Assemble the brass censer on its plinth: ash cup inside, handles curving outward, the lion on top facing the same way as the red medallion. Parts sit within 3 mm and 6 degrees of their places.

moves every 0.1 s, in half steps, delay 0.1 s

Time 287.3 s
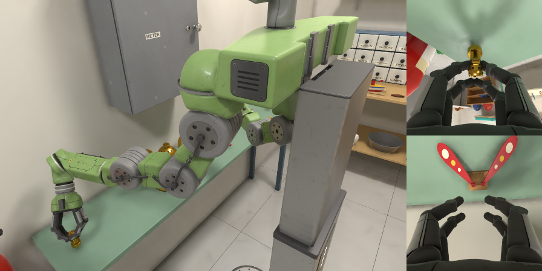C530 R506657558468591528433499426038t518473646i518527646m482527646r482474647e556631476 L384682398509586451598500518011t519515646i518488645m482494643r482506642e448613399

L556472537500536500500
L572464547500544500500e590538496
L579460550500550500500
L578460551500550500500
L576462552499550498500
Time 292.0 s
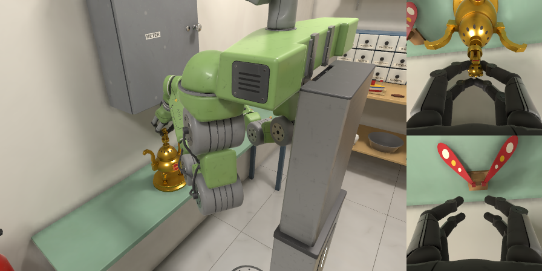C530 R506658558468591527433499426038t518473646i518527646m482527646r482474647e556630476 L454634494467586538425500434011t519515646i518489645m482494643r482506642e495622409

L502512493e500508494
Le499502498
L501502497
hold
hold
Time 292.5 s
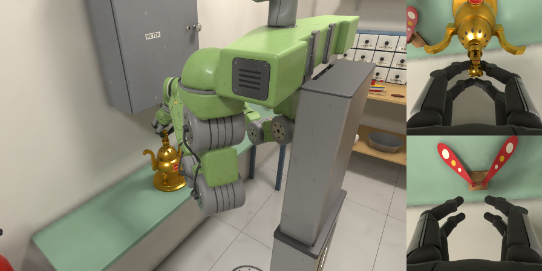C530 R506658558468591527433499426038t518473646i518527646m482527646r482474647e556630476 L454635493467586538424500435010t519515646i518489645m482494643r482506642e495623407

L499494498
L499486498
L499486498
hold
hold
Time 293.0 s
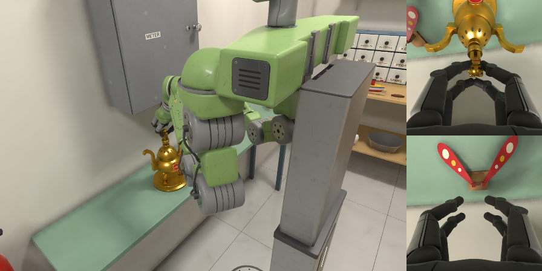C530 R506658558468591527433499426038t518473646i518527646m482527646r482474647e556630476 L454634493467587538424500436010t519515646i518489645m482494643r482506642e495622408

hold
hold
L502500499
L501504502500498500500
L500508500
L501508497
